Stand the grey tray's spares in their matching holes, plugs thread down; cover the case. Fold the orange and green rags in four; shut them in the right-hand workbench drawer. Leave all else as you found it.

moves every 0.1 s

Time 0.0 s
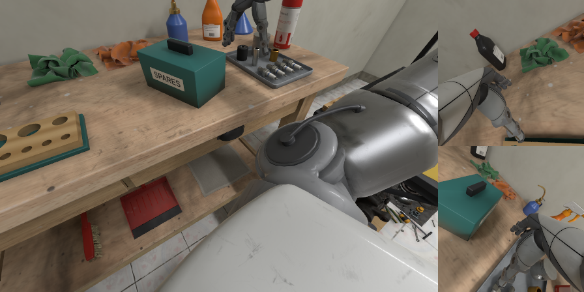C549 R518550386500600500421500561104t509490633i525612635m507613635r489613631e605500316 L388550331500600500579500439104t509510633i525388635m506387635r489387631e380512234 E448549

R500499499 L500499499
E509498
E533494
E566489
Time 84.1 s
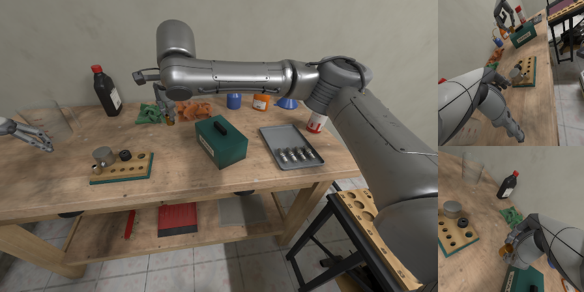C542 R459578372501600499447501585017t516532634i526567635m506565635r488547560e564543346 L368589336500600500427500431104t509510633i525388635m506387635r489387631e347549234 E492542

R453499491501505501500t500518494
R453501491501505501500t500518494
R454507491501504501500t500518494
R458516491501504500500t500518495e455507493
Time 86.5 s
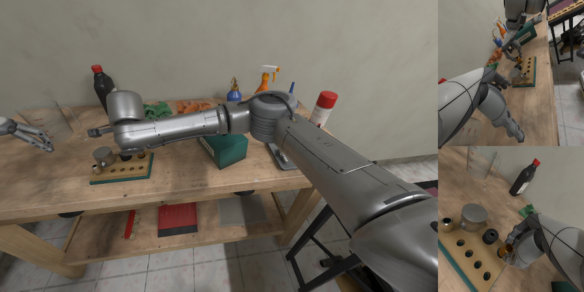C542 R431609367500600500455500589017t516532634i526566636m506565635r488547560e533560343 L368589336500600500427500431104t509510633i525388635m506387635r489387631e347549234 E492542

R501500499500500501500t499518494
R501501499500500503500t499518494
R502502499500500503500t499518494
R502502499500500502500t499518494
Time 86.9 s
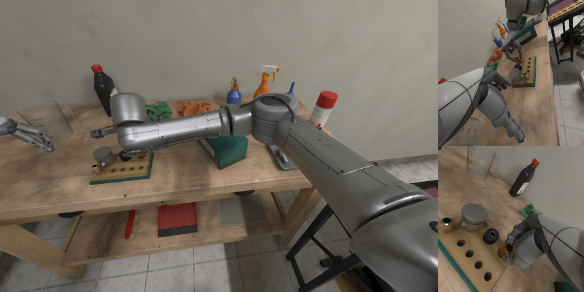C542 R431610367497600500455499589017t516532634i526567636m506565635r488547560e535562343 L368589336500600500427500431104t509510633i525388635m506387635r489387631e347549234 E492542

R501501499t499518494
R500501499t499518494e496497500
R501502499t498518494e497498500
R502503499t498518494i498487495
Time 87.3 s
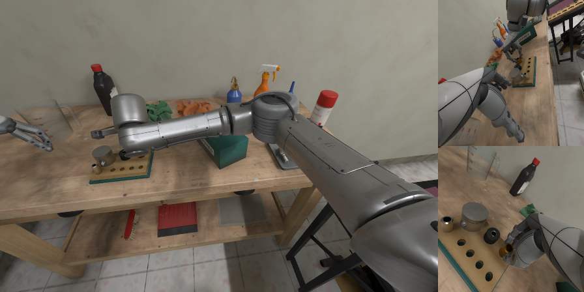C542 R431610367497600499455499589017t516532634i526567636m506565635r488547560e535561344 L368588336500600500427501431104t509510633i525388635m506387635r489387631e347549234 E492542

R501504499t498518494
R501505499t498518494
R501504499t498518495
R501504499t498518495
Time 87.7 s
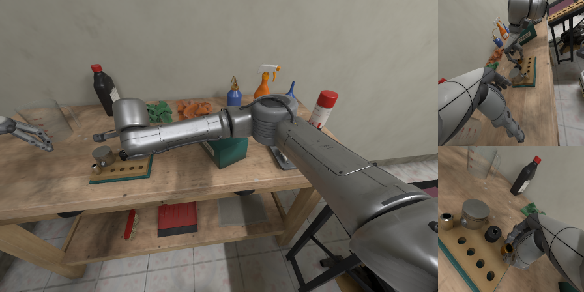C542 R431613367497600500455499589017t516532634i526566635m506565635r488547560e535563343 L368589336500600500427500431104t509510633i525388635m506387635r489387631e347549234 E492542

R501503499t498518495
Rt498519494
Rt498519494
Rt498519494
Rt498518494
Rt499509498i499494498m500498499
Rt500500501i500499500m500499500
Rt500499500i500501500m500501500
hold
